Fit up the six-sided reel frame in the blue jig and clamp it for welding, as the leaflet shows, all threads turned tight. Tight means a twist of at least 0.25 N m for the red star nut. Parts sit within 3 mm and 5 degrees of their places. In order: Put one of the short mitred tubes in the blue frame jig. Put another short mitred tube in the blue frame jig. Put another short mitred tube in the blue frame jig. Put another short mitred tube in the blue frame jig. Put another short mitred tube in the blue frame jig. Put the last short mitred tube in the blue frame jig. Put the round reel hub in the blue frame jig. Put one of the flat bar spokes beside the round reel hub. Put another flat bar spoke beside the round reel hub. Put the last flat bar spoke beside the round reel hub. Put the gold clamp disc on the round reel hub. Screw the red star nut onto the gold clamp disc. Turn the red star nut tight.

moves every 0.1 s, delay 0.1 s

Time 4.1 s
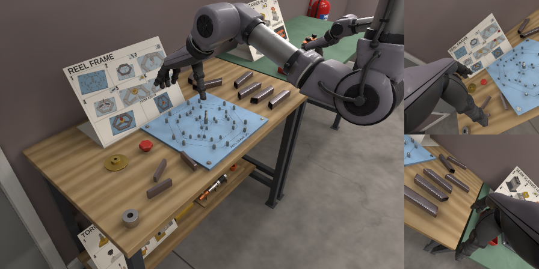C538 R616642555500600500423500564096t515488623i526605624m505606625r484606622l460602603e677559481 L487598420500600500577500436096t515512623i526395624m505394625r484394622l460398603e570565359

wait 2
Rr501490501l500498501
Rr504458494l505476507
Rr505437467l511447495
Rr504448447l512439467
Rr501477457l507461453
Rr500496479l502489465
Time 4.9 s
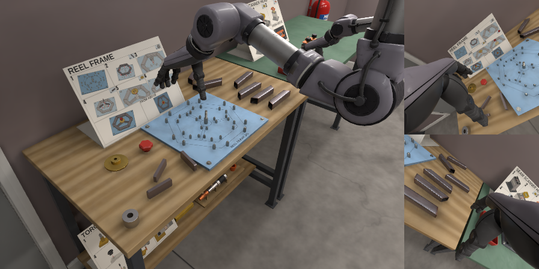C538 R616642555500600500423500564096t515488623i526605624m505606625r489543591l471549598e677559481 L487598420500600500577500436096t515512623i526395624m505394625r484394622l460398603e570565359

Rr500499493l499502485
Rr500500495l500501494
R500492500t500503501i500497501m500496500r500501496
R500480500t500507501i499493501m500493500
R499467500t500510501i499490501m500490500
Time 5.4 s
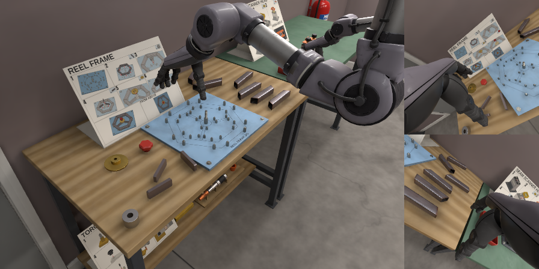C538 R616641555500600500423500564096t515488623i526605625m505606625r489540567l473538560e678559481 L487598420500600500577500436096t515512623i526395624m505394625r484394622l460398603e570565359

R496458500t500511501i499490500m500489500
R492454500t500510500i499490500m500489500
R487453500t500511500i499490500m500489500
R479457500t500511500i499489500m500489500
R470462500t500511500i499490500m500489500
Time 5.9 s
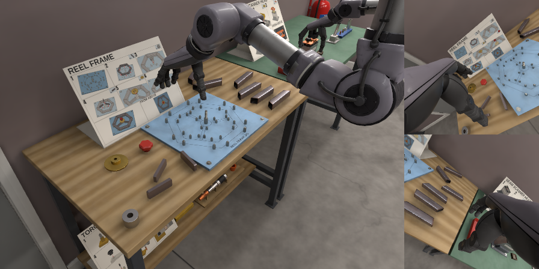C538 R613618555500600500423500564069t515504625i524588626m505589625r489540566l473537560e688553484 L487598420500600500577500436096t515512623i526395624m505394625r484394622l460398603e570565359

R462472500t500511500i499490500m500489500
R455483500t500510500i500495500m500495500
R451492500t500502500i500495500m500495500
R450497500t500503500i500496500m500497500
R451499500t500502499i500497499
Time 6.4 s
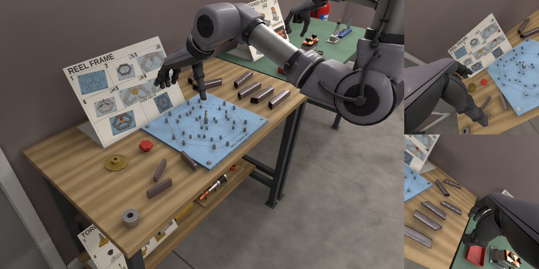C538 R591605555500600500423500564042t515519625i523576626m505576625r489540566l473537560e668561483 L487598420500600500577500436096t515512623i526395624m505394625r484394622l460398603e570565359

R454499499t501513498i499493499m500494499r500500498l500500498
R458500499t500501500i500499500m500499500r500500499l500501500
R465500500t500505499i500497499m500497499l500500499
R478500500t499495501i500503500m500502500r500500501l500500501
R492500500
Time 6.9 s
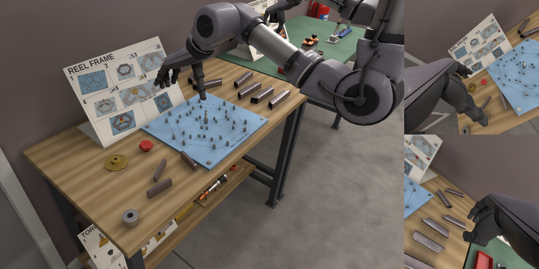C538 R567604554500600500423500564032t515524624i523570625m505571625r489540565l473538559e639565479 L487598420500600500577500436096t515512623i526395624m505394625r484394622l460398603e570565359

hold
hold
hold
R500500500 B500499502
B499497508
B499494516
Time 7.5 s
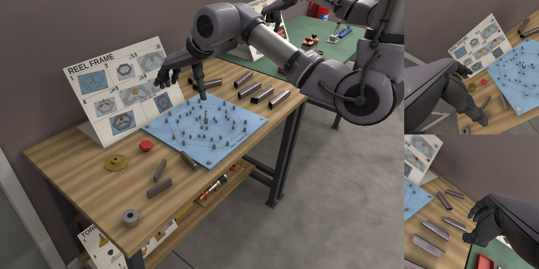C538 R565604554500600500423500564036t515521624i523573625m505572625r489540566l473538560e637565479 L487598420500600500577500436096t515512623i526395624m505394625r484394622l460398603e570565359

B498491525
B497488532
B497485539
B497482547
B496480553
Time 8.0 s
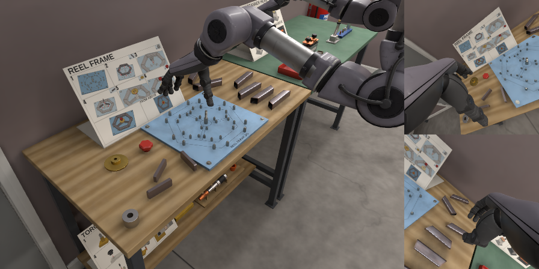C538 R555605552500600500417500556036t515521624i523573625m505572625r489540566l473538560e634565484 L491598410500600500583500444096t515512623i526395624m505394625r484394622l460398603e580565358

B495477560
B495475565
B496474569
B496472573
B495471576
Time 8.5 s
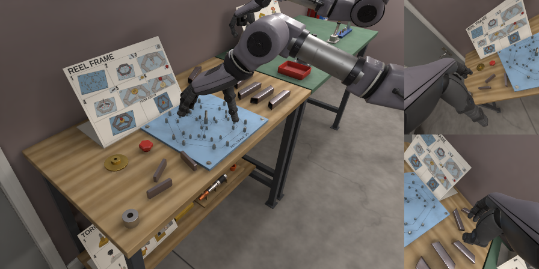C538 R534605543500600500406500535036t515521624i523573625m505572625r489540566l473538560e627565495 L505598390500600500594500465096t515512623i526395624m505394625r484394622l460398603e604565359

B494471578
B495470580
B495468583
B495468583
B495470580
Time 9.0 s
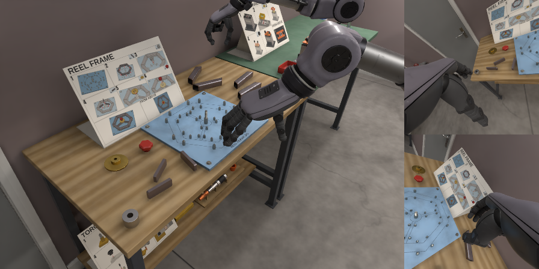C538 R511604524500600500400500505036t515521624i523573625m505572625r489540566l473538560e613565506 L529598369500600500600500495096t515512623i526395624m505394625r484394622l460398603e632565370

B495470580
B495470578
B495471574
B495474569
B496476565
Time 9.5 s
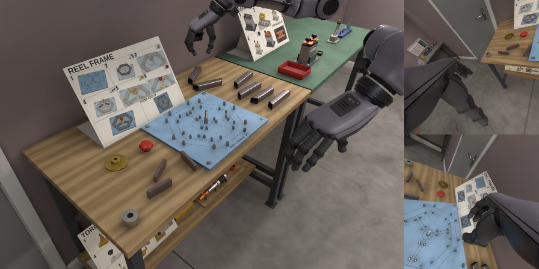C538 R496605502500600500402500478036t515521624i523573625m505572625r489540566l473538560e598565513 L555598358500600500598500522096t515512623i526395624m505394625r484394622l460398603e656565388

B496478559
B496479555
B496482548
B497485540
B498488533
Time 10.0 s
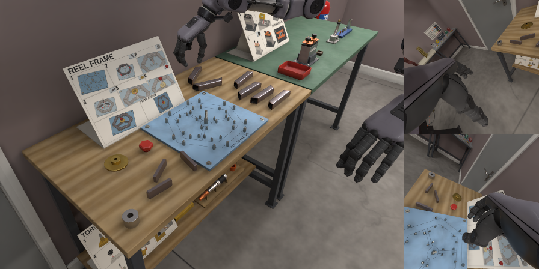C538 R488604478500600500411500454036t515521624i523573625m505572625r489540566l473538560e585565514 L581598354500600500589500546096t515512623i526395624m505394625r484394622l460398603e670565406

B498490526
B498493517
B499496510
hold
hold
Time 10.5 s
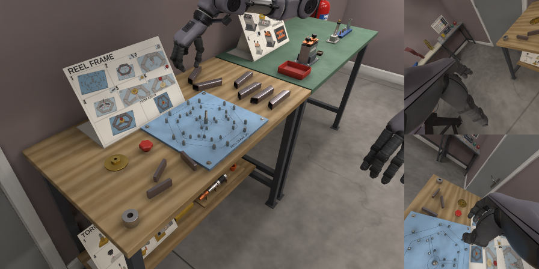C538 R486604470500600500415500447036t515521624i523573625m505572625r489540566l473538560e580565514 L590598354500600500585500553096t515512623i526395624m505394625r484394622l460398603e674565414

hold
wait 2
R500501500 L500501500
R500506500e500506500 L500506500e500506500
R500513500e500514500 L500513500e500514500
R500520500e500520500 L500520500e500520500
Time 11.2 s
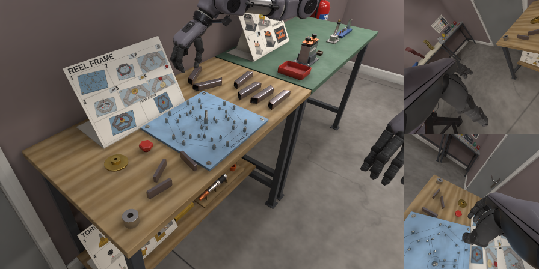C538 R486606470500600500415500447036t515521624i523573625m505572625r489540566l473538560e580566515 L590599354500600500585500553096t515512623i526395624m505394625r484394622l460398603e674566414

R500524500e500521500 L500524500e500521501
R500526500e501521500 L500526500e500521502
R500523500e501520500 L501523500e500520501
R500519500e500520500 L500519500e500520500
R500519500e500520500 L500519500e500520500
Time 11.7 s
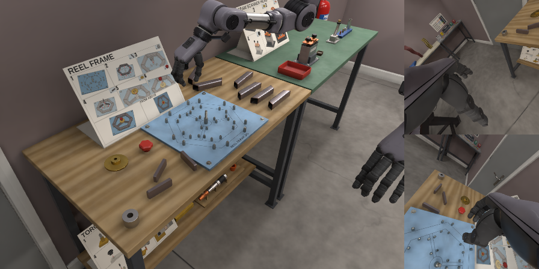C538 R486618470500600500415500447036t515521624i523573625m505572625r489540566l473538560e580577515 L590612354500600500585500553096t515512623i526395624m505394625r484394622l460398603e674577414

R500521500e500521500 L500521500e500521500
R500521500e500521500 L500521500e500521500
R500519500e500520500 L500519500e500520500
R500518500e500520500 L500518500e500520500
R500519500e500521500 L500519500e500521499
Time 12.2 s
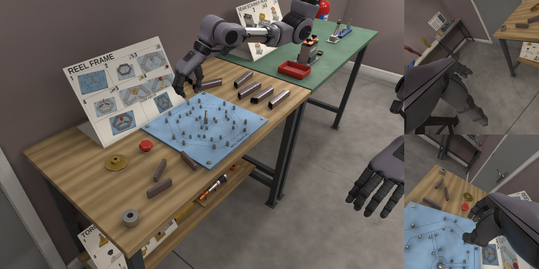C538 R486629470500600500415500447036t515521624i523573625m505572625r489540566l473538560e580588514 L590623354500600500585500553096t515512623i526395624m505394625r484394622l460398603e674588414

R500515500e499521500 L500515500e500521498
R500508500e499514500 L500508500e500514498
hold
hold
hold
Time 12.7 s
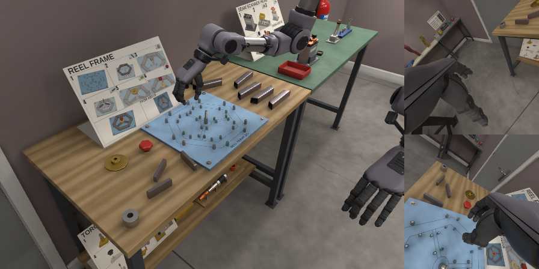C538 R486635470500600500415500447036t515521624i523573625m505572625r489540566l473538560e580597515 L590629354500600500585500553096t515512623i526395624m505394625r484394622l460398603e674597414

hold
R500501500 L500501500
R501502505500502500500
R503503513500507500500
R505504522500512500500
R507505528500515500500
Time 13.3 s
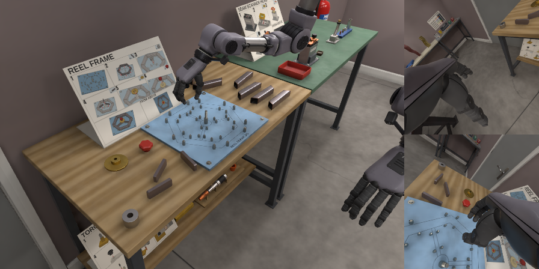C538 R487636472500600500413500451036t515521624i523573625m505572625r489540566l473538560e581597516 L590629354500600500585500553096t515512623i526395624m505394625r484394622l460398603e674596414

R507506533500517500500
R507506535500518500500
R508506535500518500500
R508506534500518500500
R507506534501517500500
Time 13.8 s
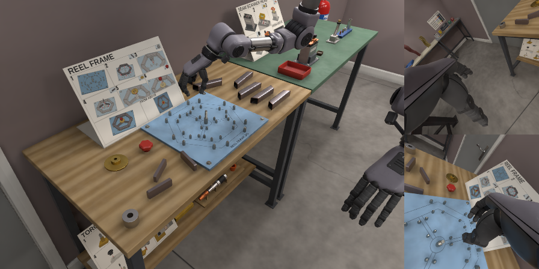C538 R490639490500600500402500481036t515521624i523573625m505572625r489540566l473538560e588597528 L590629354500600500585500553096t515512623i526395624m505394625r484394622l460398603e674596414

R507507534501518500500
R508507534500518500500
R508506534500517500500
R507506534501517500500
R507506534501518500500
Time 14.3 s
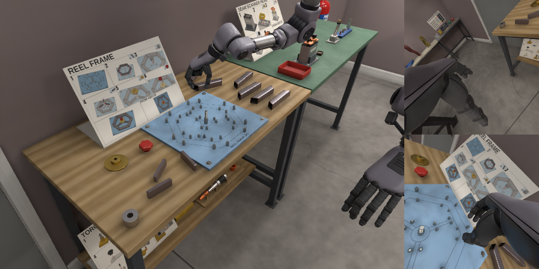C538 R494642509500600499401500514036t515521624i523573625m505572625r489540566l473538560e593595541 L590629354500600500585500553096t515512623i526395624m505394625r484394622l460398603e674596414

R508506533500518499500
R508506535500518499500
R507506534500518500500
R507506534501518500500
R508506534501517500500
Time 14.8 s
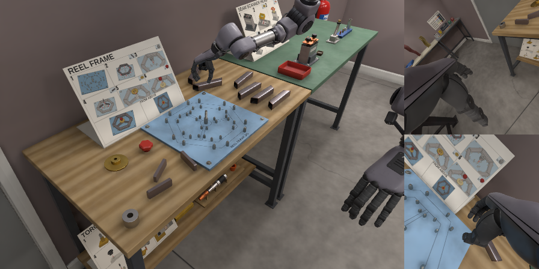C538 R498646528500600499412501547036t515521624i523573625m505572625r489540566l473538560e594591552 L590629354500600500585500553096t515512623i526395624m505394625r484394622l460398603e674596414

R507506533500517500500
R507506534500518500500
R507505533501517500500
R508506534501517499500
R508506534500518499500
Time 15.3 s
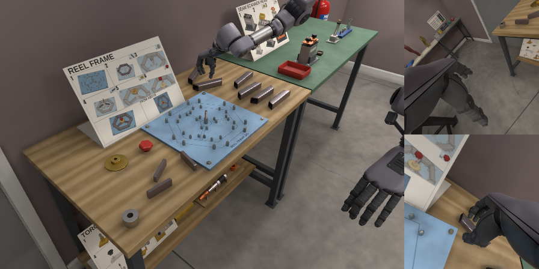C538 R502649547500600500432500574036t515521624i523573625m505572625r489540566l473538560e593586562 L590629354500600500585500553096t515512623i526395624m505394625r484394622l460398603e674596414

R506509530500516500500
R505515524500512500500
R504521515500508500500
R501525506
R500522500
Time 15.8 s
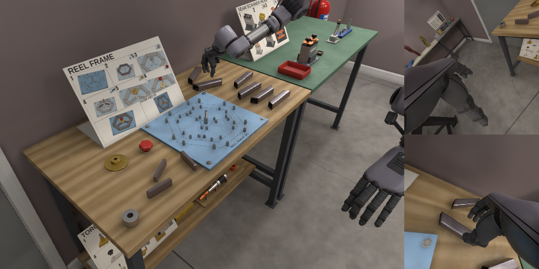C538 R505656561500600499454501589036t515521624i523573625m505572625r489540566l473538560e591583566 L590629354500600500585500553096t515512623i526395624m505394625r484394622l460398603e674596414

R500511499501500500500
R500503500
hold
hold
R501505500
